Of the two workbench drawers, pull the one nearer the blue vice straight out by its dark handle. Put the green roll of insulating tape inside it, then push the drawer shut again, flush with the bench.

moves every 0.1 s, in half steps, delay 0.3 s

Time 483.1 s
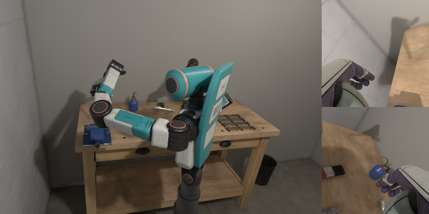C524 R534633617500600500413500550093t515490622i521603619m504605623r487605619l472601598e617638601 L425631564500600500587500450093t515510622i521397619m504395623r487394619l472398598e446616475

hold
R498508513503500504500t500504500i500497501m500496500r500496500l500498501
R496522533506500511500t500505500i500496501m500495500r500495500l500497502
R494538554507502515500i500496501m500495500 L502498500
R491552571507500517500t500504500m500495500r500496500 L502498500
R488558578505500515500t500505500m500495500r500495500l500497501
R488562578505500513500t500504500l500497502
R486562578504500511500i500499501l500498501
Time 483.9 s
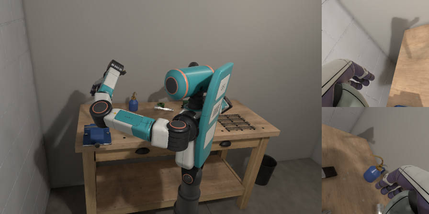C524 R533639625492600504414491550089t515495622i521599620m504600623r488600620l472599600e618645599 L426631564500600500587500450093t515510622i521397619m504395623r487394619l472398598e446616475

R486562578501500508500t501500500i500496501l500501500
R485560580501502504500t500501500l500499500
R483558583502504500500
R479552583502504498500
R477548586503506495500e478456533
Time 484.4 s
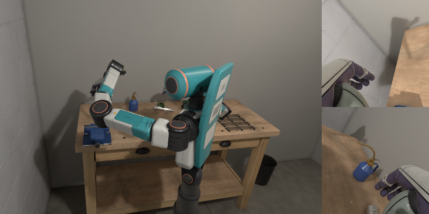C524 R529656647482598505415482549082t515499622i521596621m504596623r488596620l472596601e617654595 L425631564500600500587500450093t515510622i521397619m504395623r487394619l472398598e446616475

R479542583505508493500
R480534577504508491500
R481528575504510491500t500499500
R481522575506510489500e433506523
R480520575508510488500e412534519
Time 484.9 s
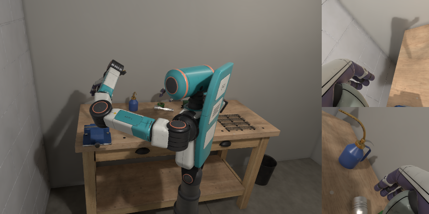C524 R523670669488599507417486553080t515500622i521595621m504596623r488596620l472595601e611646602 L425631564500600500587500450093t515510622i521397619m504395623r487394619l472398598e446616475

R476520576508512486500e401528517
R473518584509514484500
R473514584512514486500
R475514574514514485500
R482516556512512488500
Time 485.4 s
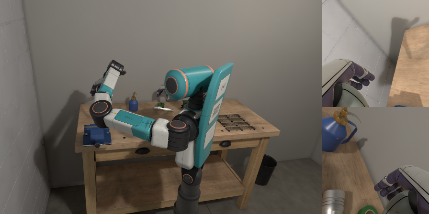C524 R518677690501599512421493561081t515499622i521595621m504596623r488596620l472595601e591646609 L425631564500600500587500450093t515510622i521397619m504395623r487394619l472398598e446616475

R487518541511508492500
R493516526507506495500
R496508511
R498500502502500500500
hold
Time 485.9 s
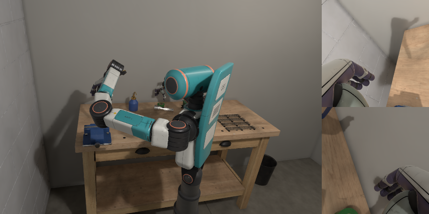C524 R513682706513597520427496568081t515499622i521595621m504596623r488596620l472595601e566642611 L426631564500600500587500450093t515510622i521397619m504395623r487394619l472398598e446616476

hold
R513520495
R527542491
R523556494
R509558496
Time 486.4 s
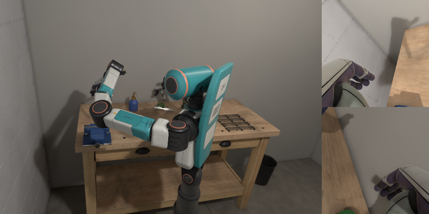C524 R513683707513597521427495568081t515499622i521595621m504596623r488596620l472595601e564641611 L425631564500600500587500450093t515510622i521397619m504395623r487394619l472398598e446616475

R502554498
R500544498
R500524500
hold
Rt501500500
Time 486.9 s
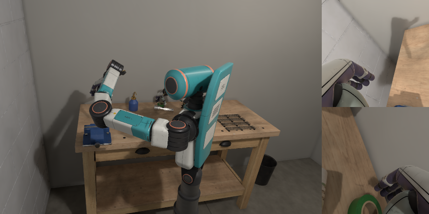C524 R516698706513597521427496568081t515499622i521595621m504596623r488596620l472595601e567648609 L425631564500600500587500450093t515510622i521397619m504395623r487394619l472398598e446616475

R502506500
R502506500500500500500
hold
Rt501500500
Rt501502500i500488502m500498500r500499500l500506498
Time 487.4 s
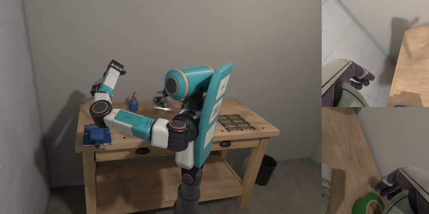C524 R516699706514597520427496568081t514500622i521595621m504596623r488596620l472595601e566648609 L425631564500600500587500450093t515510622i521397619m504395623r487394619l472398598e446616475

Rt501505500i500485502m500495500r500495500l500503499
Rt501509500i500484501m500492500r500492500l501499501
Rt501512500i500488500m500490500r500490500l501494503
R502504500t501512500i500491500m500489500r500490500l501492503
Rt501509501i500499500m500489500r500489500l500492503
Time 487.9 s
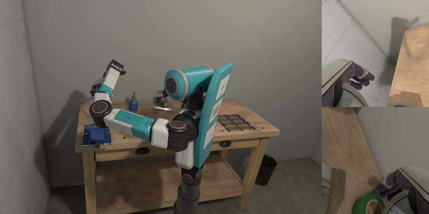C524 R517699706514597520427496568072t514501622i521583623m504592623r488593620l471598600e565648609 L425631564500600500587500450093t515510622i521397619m504395623r487394619l472398598e446616476

Rt501498501m500489500r500489500l500492503 L498500502
Rt501500500i500496500r500490500
Rt502507500i500492500m500502500l500494502
Rt502515499i499490499m500503499l500492502 L500498502
R500502500t501519498i499489498m500500499l500490502
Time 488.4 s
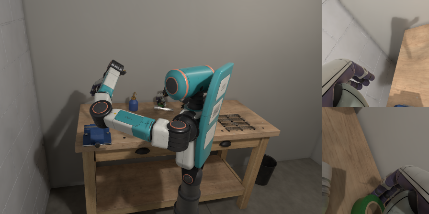C524 R517699706514597520427496568058t514504622i521577623m504576623r488576620l472587605e565648609 L425631564500600500587500450093t515510622i521397619m504395623r487394619l472398598e446616475

R502482498500498500500t501516498i499487498m500497499l500491501 L500500500
R504456497502496500500t502513498i500484498m500495499
R511426492502494498500t501511498r500497499
R515410483502490498500t500511498
R519408470501484496500
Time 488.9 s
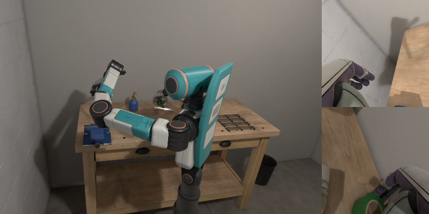C524 R517697706514597520426497568055t514509623i521579623m504579623r488572620l472574608e566648609 L425631564500600500587500450093t515510622i521397619m504395623r487394619l472398598e446616476

R518416454497478496500 L502500500
R505436432494476501500
R488460415491474504500e566492494
R474484405491476504500
R468496404491480506500t499512497r500499500
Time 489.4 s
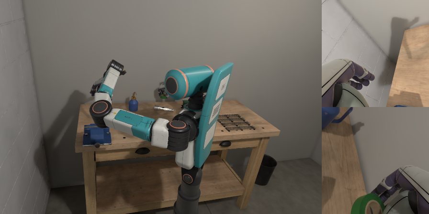C524 R520675698514596523418498557055t515509623i522578623m504579623r487570619l472572607e580644611 L425631564500600500587500450093t515510622i521397619m504395623r487394619l472398598e446616475

R466500405495484505500
R467496411501486504500
R476492425504490501500
R485490444506492499500
R492492469
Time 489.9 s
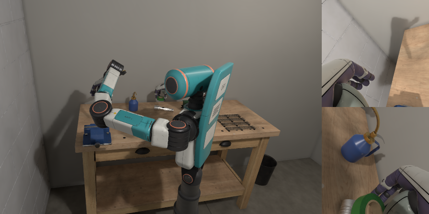C524 R513671673506598521408497540055t515509623i522578623m504579623r487570619l472572607e595644608 L425631564500600500587500450093t515510622i521397619m504395623r487394619l472398598e446616475

hold
Rt498512497i499485498
hold
Lt513503499i501492496m500507500r500498499l498495497
Lt516503499i502494498m500515502r499502500l497496497
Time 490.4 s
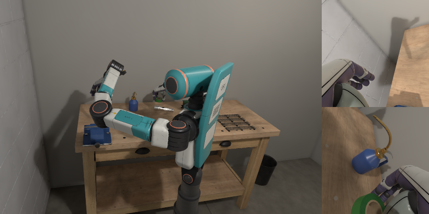C524 R510670663505597524407496536055t514509623i522578623m504579623r487570619l472572607e600642607 L426631564500600500587500450093t515510622i521397619m504395623r487394619l472398598e446616475

Lt516502499i503495498m499515502r498514504l495497498
Lt514501498i502495497m498511501r495515504l496496497
Lt513500498i501495497m500514499r497515503l496493495
Lt512500497i500495497m501514498r499515502l498494495
Lt511500497i500495497m501514498r501515501l498495495
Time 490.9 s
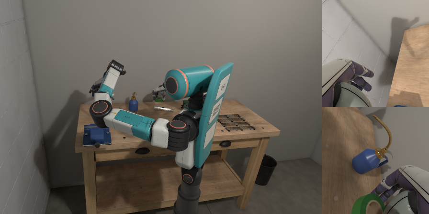C524 R510670663505597524407496536055t513509623i522578623m504579623r487571619l472572607e600643607 L425631564500600500587500450093t532513621i524390616m503410625r486402622l467394596e446616475

Lt511500497i501494497m501514497r502514500l499497497
Lt511500497i501492495m501514496r502514499l499497497
Lt511499496i501493495m501513495r502514498l499497496
Lt512499495m500513494r502514497l499497496
Lt512498495i500495496m500512494r502514496l499497496
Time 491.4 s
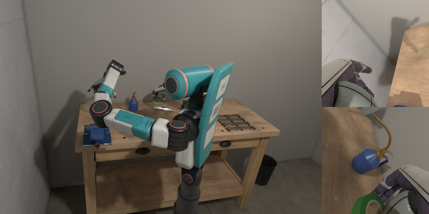C524 R510670663505597524407496536055t513509623i522578623m504579623r487571619l472572607e600643607 L425631564500600500587500450092t552513617i525381611m504431622r485425624l464386589e446616475

Lt511499495i500495496m500512493r502514496l499496495
L500498500t511498494i500495496m500511492r502513495l499497496
R500488500e502488500 L502488500t511498494i501496496m501511492r502513494e506508509
R502470500e502472500 L502470500t511498493i501496496m500510491r501512494e512508518
R502454500e500462500 L502456498t510498494i501496496m500509491r501509494e514500522
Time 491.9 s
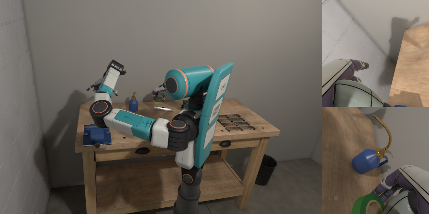C524 R510670663505597524407496536055t513509623i522578623m504579623r487571619l472572607e600643607 L425631564500600500587500450084t570511609i525372605m505452612r488448619l462381582e446616475

R502448498e498462500 L502450498t510497493i500496496m500508490e517492523
R500456498e498466498 L500458500t510497492i500496495m500508490r501503497e516490519
R500462500e498466498 L500462500t509496492i500496496m501505492r500503497e515488517
R500468500t500512497i499484498e500468498 L500468498t509497492i501496495m501503494r500503497e515492517
R500480500e499474496 L500480500t508497492i501497496m500501495r500502497e517502517
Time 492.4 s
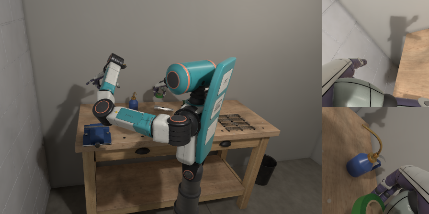C524 R510660663505597524407496536055t513509623i522578623m504579623r487571619l472572607e600635608 L426621564500600500587500450076t587507598i526365599m505467597r490463610l462380581e449616480

L500496500t508496491m500500495r500502497e512508512
Lt507496491i500499498m500500497r500501497e505506505
Lt507496491r500502497
Lt506497492i500499499r501502496
Lt506497492r501502496
